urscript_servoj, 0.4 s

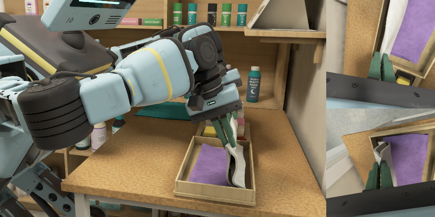R joints 132 41 -81 98 -100 86 -35, 621 -198 128, 40 7 -92, -92 0 -40, 4. L joints 143 14 -96 83 -93 77 -21, 625 5 130, 40 -10 -91, -92 0 -40, 4. Torso joints 274. Base. Camera 620 -892 397, -20 94 -27, 98 22 2
servoj([2.3089, 0.7180, -1.4157, 1.7026, -1.7479, 1.5069, -0.6028]) # right
rq_move(245) # right
servoj([2.4928, 0.2368, -1.6707, 1.4432, -1.6233, 1.3400, -0.3614]) # left
rq_move(245) # left
set_torso([0.274])
set_base([0.000, 0.000, 0.0000])

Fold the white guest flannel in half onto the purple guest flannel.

servoj([2.2865, 0.7591, -1.4175, 1.7897, -1.7846, 1.4773, -0.5533]) # right
rq_move(252) # right
servoj([2.4914, 0.2599, -1.6913, 1.5366, -1.6797, 1.3161, -0.2835]) # left
rq_move(252) # left
